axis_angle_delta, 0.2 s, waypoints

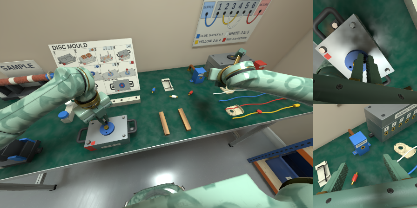R 553 -389 173, 76 -32 -56, -39 -92 -2, 77. L 452 155 95, 0 0 -100, 65 -76 -1, 9. Base. Head -12 51. Camera 184 -16 487, 62 -13 -78, -21 -98 0

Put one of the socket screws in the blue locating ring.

right position: 0.0 0.0 0.0
left position: -0.1 0.0 -0.5; rotation: -0.10 -0.29 0.95 0.4; gripper: 0.7
base: 0.0 0.0 0.0
